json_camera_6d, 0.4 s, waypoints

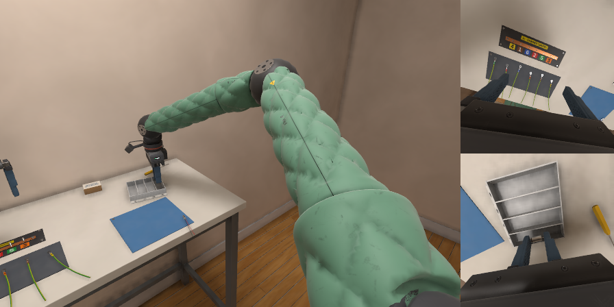R -284 95 991, 0 92 40, -46 -35 82, 27. L -586 113 601, -1 92 40, 66 -29 69, 110. Camera 526, 1 -92 -40
{"right": {"position": [-0.284, 0.095, 0.991], "rotation": [-0.890, 0.184, -0.418, -0.456, -0.354, 0.816], "gripper": 0.027}, "left": {"position": [-0.586, 0.113, 0.601], "rotation": [-0.751, -0.267, 0.605, 0.661, -0.293, 0.691], "gripper": 0.110}}

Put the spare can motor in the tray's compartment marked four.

{"right": {"position": [-0.285, 0.116, 1.001], "rotation": [-0.893, 0.177, -0.414, -0.450, -0.359, 0.818], "gripper": 0.022}, "left": {"position": [-0.586, 0.113, 0.601], "rotation": [-0.751, -0.267, 0.604, 0.661, -0.294, 0.691], "gripper": 0.110}}
